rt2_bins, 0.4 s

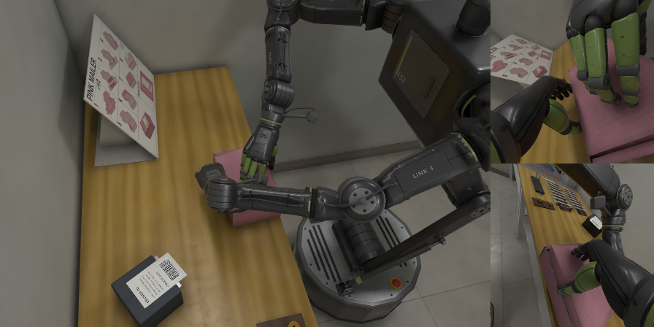R 459 8 854, 0 15 -99, 66 75 11, 79, tips 17 3 127, 21 97 127, 4 98 126, -12 95 121, -28 95 107. L 584 -1 813, -5 -18 -98, -10 98 -17, 67, tips 14 -7 124, 22 -90 125, 4 -88 125, -12 -87 122, -28 -90 109. Base. Camera 688 620 1680, -17 -62 -77, -97 23 4

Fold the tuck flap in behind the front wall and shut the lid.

0 109 94 126 136 129 135 22 128 120 127 128 131 127 128 129 128 128 131 128 128 130 127 127 127 129 128 128 128 79 128 128 128 127 130 128 128 128 128 128 128 128 128 128 128 128 128 128
